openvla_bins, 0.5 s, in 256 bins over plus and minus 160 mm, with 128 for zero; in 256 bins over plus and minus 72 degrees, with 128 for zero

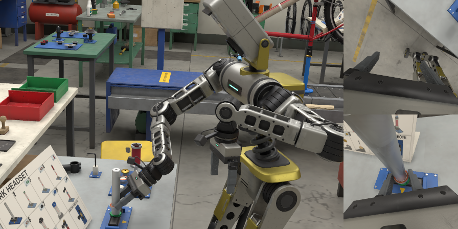R -189 304 1797, -77 64 -2, -28 -32 90, 39. L 143 184 1472, -5 95 31, -29 -31 90, 110. Base. Camera 1662, 5 -95 -31

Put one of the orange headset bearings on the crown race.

127 143 133 128 128 128 68 128 128 128 128 128 128 255 128 128 128
